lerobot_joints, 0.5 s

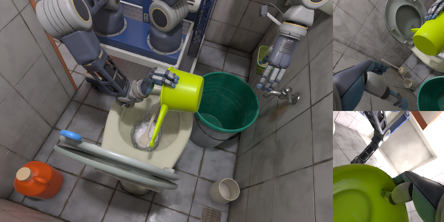R joints -10 61 28 116 -73 -115 -12, 508 250 648, 0 97 23, -11 -23 97, 0, tips 14 34 103, 17 43 104, 4 41 104, -10 36 100. L joints 70 8 -2 108 42 59 -93, 426 492 701, 0 0 -100, -100 0 0, 81, tips 13 10 103, 18 -89 104, 3 -89 105, -11 -90 102. Torso joints 105. Camera 900 291 1165, -48 -6 -88, -30 95 10
{"right_j1.pos": -10.5, "right_j2.pos": 61.1, "right_j3.pos": 28.5, "right_j4.pos": 116.1, "right_j5.pos": -73.4, "right_j6.pos": -114.6, "right_j7.pos": -12.1, "right_grip.pos": 0, "right_thumb_x.pos": 14.0, "right_thumb_y.pos": 33.9, "right_thumb_z.pos": 103.0, "right_index_x.pos": 17.2, "right_index_y.pos": 43.5, "right_index_z.pos": 104.3, "right_middle_x.pos": 4.1, "right_middle_y.pos": 40.7, "right_middle_z.pos": 103.5, "right_ring_x.pos": -9.8, "right_ring_y.pos": 35.6, "right_ring_z.pos": 100.0, "left_j1.pos": 70.4, "left_j2.pos": 7.8, "left_j3.pos": -1.9, "left_j4.pos": 108.4, "left_j5.pos": 42.3, "left_j6.pos": 59.0, "left_j7.pos": -93.2, "left_grip.pos": 100, "left_thumb_x.pos": 12.6, "left_thumb_y.pos": 10.3, "left_thumb_z.pos": 103.3, "left_index_x.pos": 17.8, "left_index_y.pos": -89.0, "left_index_z.pos": 104.3, "left_middle_x.pos": 3.4, "left_middle_y.pos": -89.5, "left_middle_z.pos": 105.3, "left_ring_x.pos": -10.6, "left_ring_y.pos": -90.1, "left_ring_z.pos": 102.1, "t1.pos": 105.1}

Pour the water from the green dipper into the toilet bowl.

{"right_j1.pos": -8.9, "right_j2.pos": 62.7, "right_j3.pos": 30.4, "right_j4.pos": 115.4, "right_j5.pos": -76.0, "right_j6.pos": -114.7, "right_j7.pos": -13.1, "right_grip.pos": 0, "right_thumb_x.pos": 15.9, "right_thumb_y.pos": 58.3, "right_thumb_z.pos": 90.1, "right_index_x.pos": 16.2, "right_index_y.pos": 25.5, "right_index_z.pos": 95.3, "right_middle_x.pos": 4.2, "right_middle_y.pos": 35.8, "right_middle_z.pos": 100.9, "right_ring_x.pos": -8.8, "right_ring_y.pos": 33.6, "right_ring_z.pos": 99.1, "left_j1.pos": 70.3, "left_j2.pos": 7.7, "left_j3.pos": -1.9, "left_j4.pos": 108.3, "left_j5.pos": 42.2, "left_j6.pos": 59.0, "left_j7.pos": -93.1, "left_grip.pos": 100, "left_thumb_x.pos": 12.6, "left_thumb_y.pos": 10.3, "left_thumb_z.pos": 103.3, "left_index_x.pos": 17.8, "left_index_y.pos": -89.0, "left_index_z.pos": 104.3, "left_middle_x.pos": 3.4, "left_middle_y.pos": -89.5, "left_middle_z.pos": 105.3, "left_ring_x.pos": -10.6, "left_ring_y.pos": -90.1, "left_ring_z.pos": 102.1, "t1.pos": 104.5}
